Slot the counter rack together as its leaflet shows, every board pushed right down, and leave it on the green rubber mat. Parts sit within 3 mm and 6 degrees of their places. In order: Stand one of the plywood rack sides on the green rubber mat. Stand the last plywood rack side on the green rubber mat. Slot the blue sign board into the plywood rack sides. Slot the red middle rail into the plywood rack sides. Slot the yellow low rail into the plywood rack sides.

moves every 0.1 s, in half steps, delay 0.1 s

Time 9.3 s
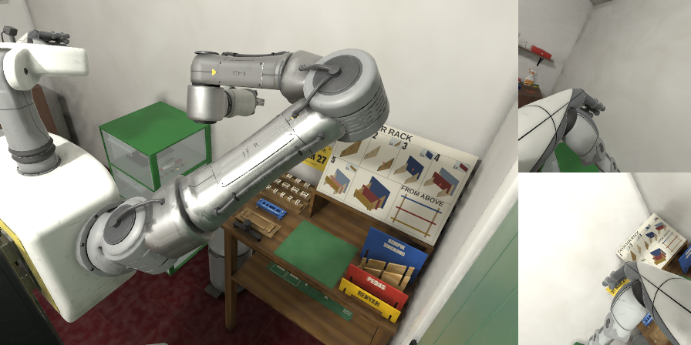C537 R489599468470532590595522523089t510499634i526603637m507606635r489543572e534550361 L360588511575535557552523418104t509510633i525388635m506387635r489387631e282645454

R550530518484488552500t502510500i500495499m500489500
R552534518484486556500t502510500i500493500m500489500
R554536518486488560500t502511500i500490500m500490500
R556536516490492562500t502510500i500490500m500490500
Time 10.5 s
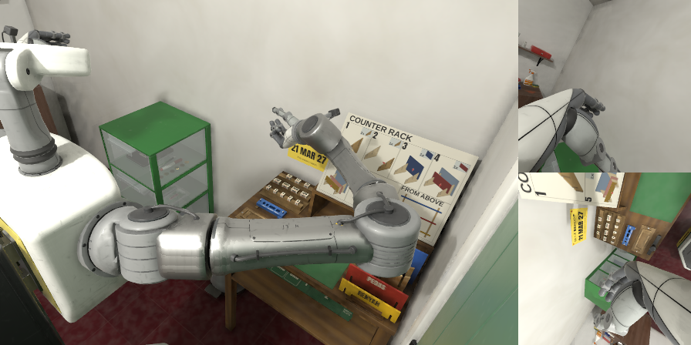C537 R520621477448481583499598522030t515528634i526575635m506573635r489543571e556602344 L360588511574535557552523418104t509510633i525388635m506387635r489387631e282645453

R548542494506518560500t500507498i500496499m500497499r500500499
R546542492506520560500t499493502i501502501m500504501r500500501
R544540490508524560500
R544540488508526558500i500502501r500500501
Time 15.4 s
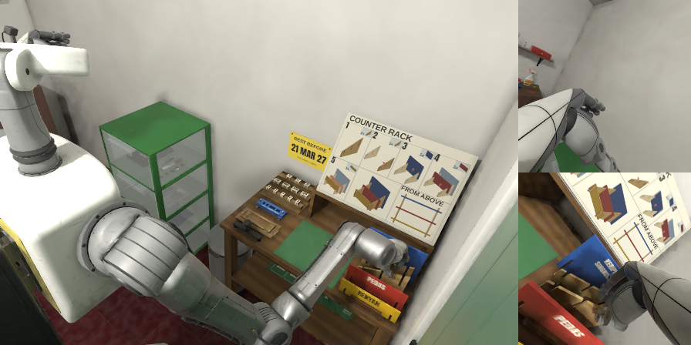C537 R612710409534594491559486579017t516534634i526567636m506567635r489544572e513694350 L360588511574535557552523418104t509510633i525388635m506387635r489387631e282645453

R500518498t501504500i500494500m500494500
Rt501504500i500494500m500494500
R498500498t501504501i500494500m500494500
Rt500502500i500495499m500497499
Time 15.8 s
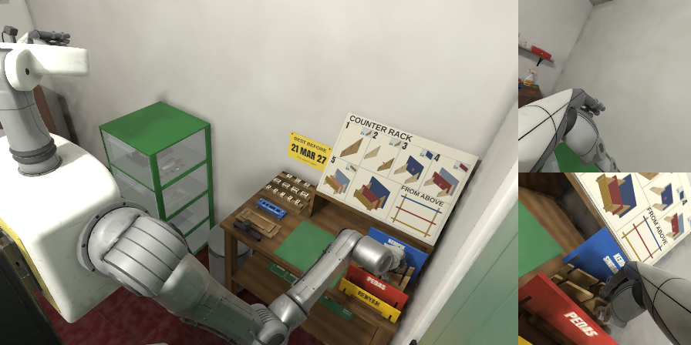C537 R612715409534594491559486579005t517539634i526560636m506560636r489544572e511695350 L360588511574535557552523418104t509510633i525388635m506387635r489387631e282645453

Rt500506498m500497498r500500499
Rt501513495i498495498m500495497r500500497
Rt502518493i498494497m500493496
Rt502517494i498493497r500500497
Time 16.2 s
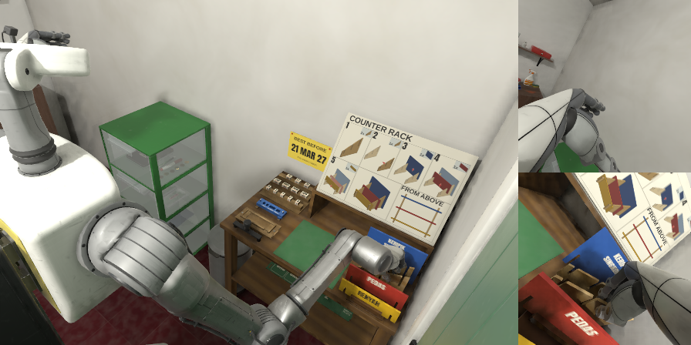C537 R612715409534594491559486579002t517540634i526557636m507558635r489544570e511696350 L360588511574535557552523418104t509510633i525388635m506387635r489387631e282645453

Rt502517494i498491497m499491496r500500497
R500498498t501517494r500500497
Rt502517494r500500497
Rt502517494i498491496r500501497
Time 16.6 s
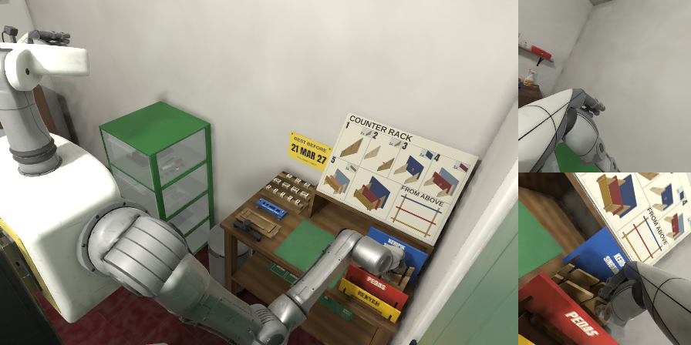C537 R612715409534594491559486579001t517541634i526557636m507558635r489544566e511696350 L360588511574535557552523418104t509510633i525388635m506387635r489387631e282645453

R500496498t502517494r500501497
R498480500t502517494r500501497
R494462504500498500500t502517494
R480448514500490500500t502517494r500501498
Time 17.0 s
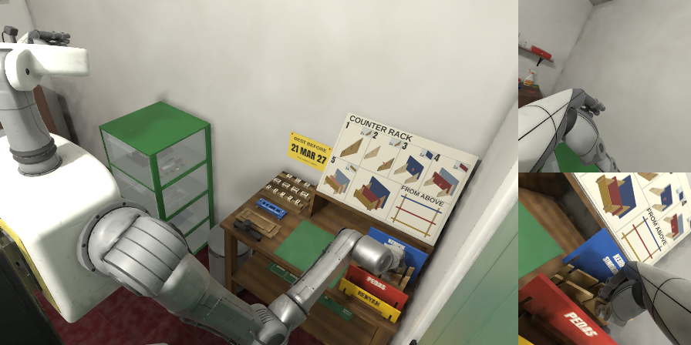C537 R612714409534594491559486579001t517540634i526557635m507558635r489545562e511695350 L360588511574535557552523418104t509510633i525388635m506387635r489387631e282645453

R464444524500482500500t502517494e506494508
R448450538498476500500t502517494r500501499
R434460550498470500500t502517494
R426470558500466502500t502517494
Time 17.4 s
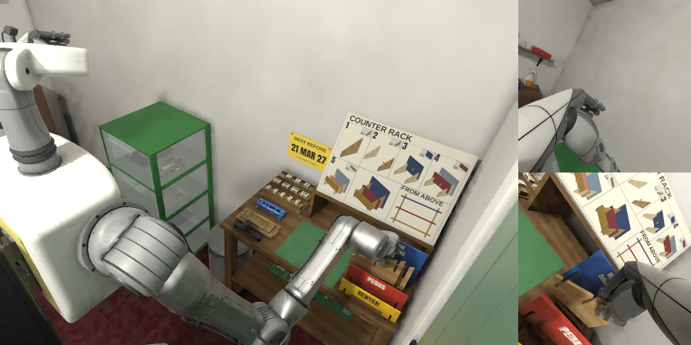C537 R605703415535593495549486586001t517540634i526557635m507558635r489546560e512695351 L360588511574535557552523418104t509510633i525388635m506387635r489387631e282645453

R426480558500464502500t502518494
R432490552500462502500t502518494
R442496544500462502500t502518494
R450502540500464502500t502517494
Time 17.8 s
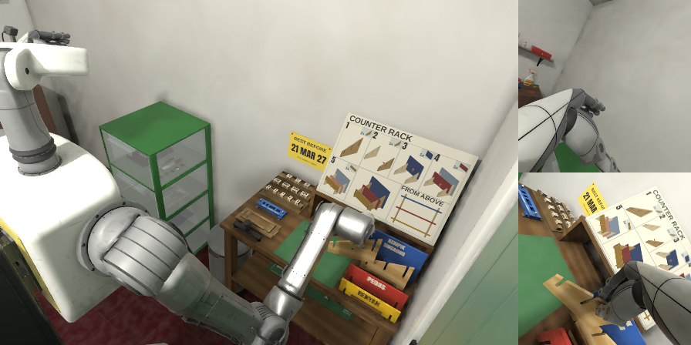C537 R589699428536593503525487596001t517540634i526557635m507558635r489546560e511695351 L360588511574535557552523418104t509510633i525388635m506387635r489387631e282645453

R454506538500464502500t502517493e506496504
R456508536500462502500t502518493e508494506
R456508538500462500500t502517494
R456506536498462500500t502517494
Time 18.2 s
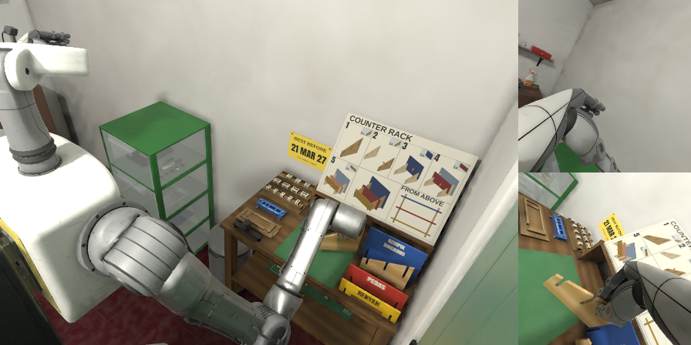C537 R579700437534593512498488599001t517540634i526557635m507558635r489546560e512694351 L360588511574535557552523418104t509510633i525388635m506387635r489387631e282645453

R456506536498462502500t502517494
R458506536500462502500t502518493
R458508536500464502500t502518493
R458508536500464502500t502518493
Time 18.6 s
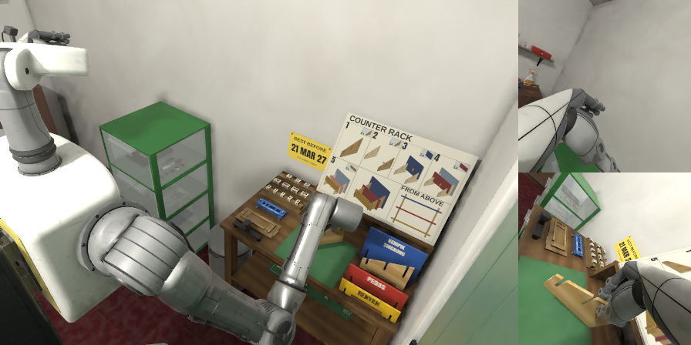C537 R569702446530594519471490595001t517540634i526557635m507558635r489546560e516692352 L360588511574535557552523418104t509510633i525388635m506387635r489387631e282645453

R458506538500462502500t502517494e512488526
R458508536500462500500t502517494e510486530
R460510536500464500500t502517494
R464516530498464502500t502518494
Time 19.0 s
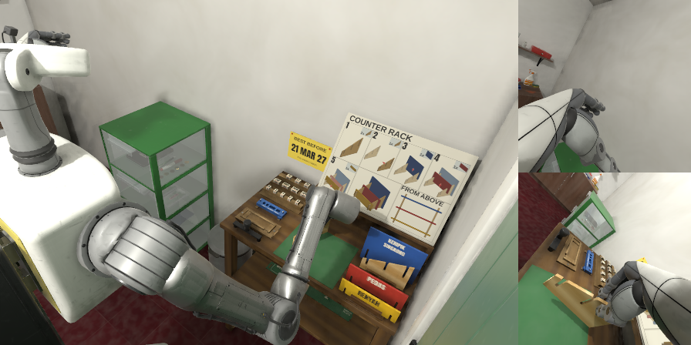C537 R560704455523594526446491584001t517540634i526557635m507558635r489546560e518689357 L360588511574535557552523418104t509510633i525388635m506387635r489387631e282645453

R470520524500464502500t502518493
R478526516500468500500t502518493i498492497
R484526512500472500500t502518493
R490522506500480502500t502517494
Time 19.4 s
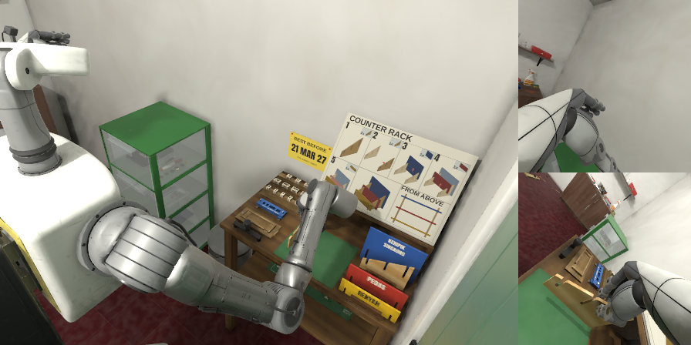C537 R553708461516594530426491567001t517540634i526557635m507558635r489546560e521686362 L360588511574535557552523418104t509510633i525388635m506387635r489387631e282645453

R496514502500490500500t502517494
R498508498t502517494
Rt502518494
Rt502518494
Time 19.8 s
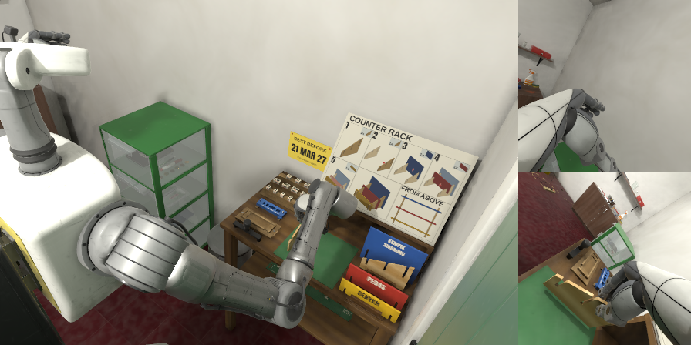C537 R551712463513594531420492560001t517540634i526557636m507558635r489546560e521685364 L360588511574535557552523418104t509510633i525388635m506387635r489387631e282645453

Rt502518493
R500498498500500502500t502518493
R502502498t502518493
R502506498500498502500t502517493
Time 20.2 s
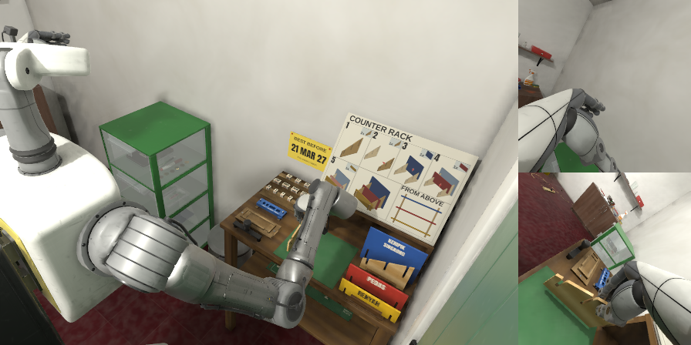C537 R551712463513594531420491560001t517541634i526557636m507558636r489546560e521685364 L360588511574535557552523418104t509510633i525388635m506387635r489387631e282645453

R502508498500496502500t502517493
R500508498t502518493
R500508498t502518494
R500508498t502518494
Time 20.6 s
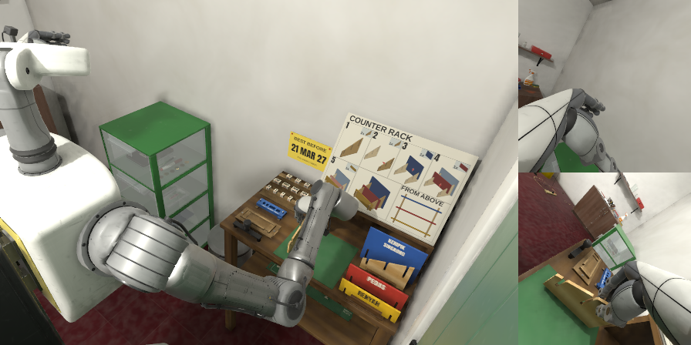C537 R552715463511594531419490558001t517541634i526557636m507558635r489546560e522684364 L360588511574535557552523418104t509510633i525388635m506387635r489387631e282645453

R500506496t502518494
R500504496t502518493m499492496
Rt502518493
R500500498t502518493
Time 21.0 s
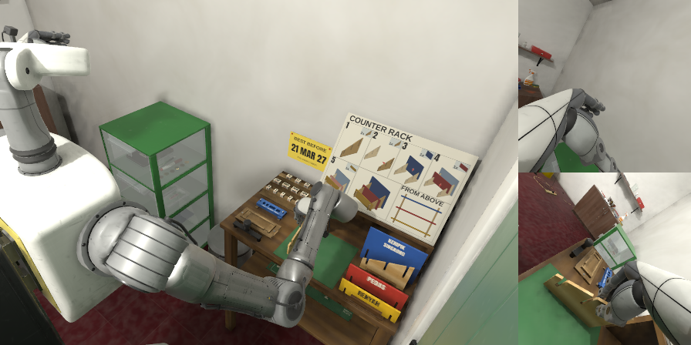C537 R552716463511594531419490558001t517541634i526557636m506558636r489546560e521684364 L360588511574535557552523418104t509510633i525388635m506387635r489387631e282645453

Rt502517493
Rt502517493
Rt501513495i498493497m500494497
R500500498t500505499i499498499m500498499
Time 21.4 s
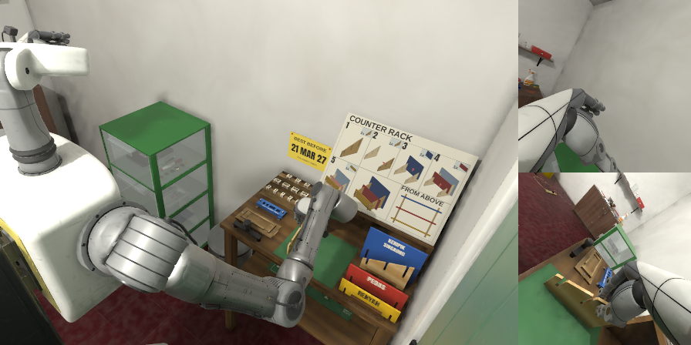C537 R552716463511594531419490558001t517540634i526557636m506558635r489546560e521684364 L360588511574535557552523418104t509510633i525388635m506387635r489387631e282645453

Rt500500501i500501500m500501500
Rt500499500
Ri500501500m500501500
Rt500500499i500501500m500501500
Rt500498500i500503500m500503500
